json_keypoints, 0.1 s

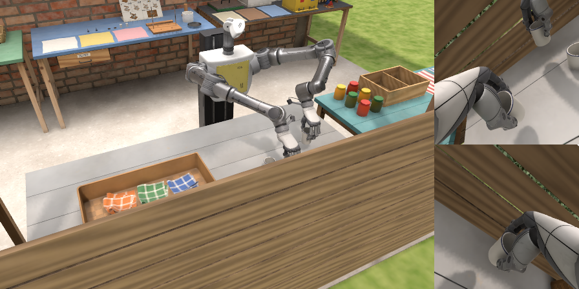R 838 -52 146, 13 0 -99, 99 0 13, 51, tips 13 15 134, 25 80 135, 7 84 135, -12 78 132. L 686 156 132, 0 0 -100, -100 3 0, 48, tips 12 -9 134, 25 -72 135, 6 -76 135, -11 -70 131. Base. Camera 1764 -865 1188, -71 33 -62, 42 91 0
{"right": {"points": [822.9, -51.4, 265.0, 802.9, -51.7, 141.5, 873.4, -51.5, 150.5], "thumb": [12.7, 14.7, 133.9], "index": [25.3, 79.8, 135.0], "middle": [6.6, 84.1, 135.0], "ring": [-11.5, 77.6, 131.8]}, "left": {"points": [686.2, 156.3, 252.3, 651.5, 157.4, 132.4, 719.9, 155.4, 132.2], "thumb": [11.8, -9.3, 133.8], "index": [24.8, -71.6, 135.2], "middle": [6.3, -76.3, 134.9], "ring": [-11.4, -70.2, 131.1]}, "base": [0.0, 0.0, 0.000]}

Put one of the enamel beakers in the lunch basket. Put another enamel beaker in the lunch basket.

{"right": {"points": [822.7, -83.6, 292.0, 809.7, -83.9, 169.4, 865.5, -83.7, 176.4], "thumb": [12.7, 26.8, 132.9], "index": [24.7, 74.2, 134.1], "middle": [6.5, 80.4, 134.3], "ring": [-11.4, 75.1, 130.8]}, "left": {"points": [689.3, 161.6, 285.2, 662.1, 164.3, 165.4, 715.3, 159.0, 165.1], "thumb": [11.9, -22.7, 132.9], "index": [23.8, -63.5, 133.2], "middle": [6.3, -72.1, 133.9], "ring": [-11.4, -69.0, 130.7]}, "base": [0.0, -0.1, 0.000]}
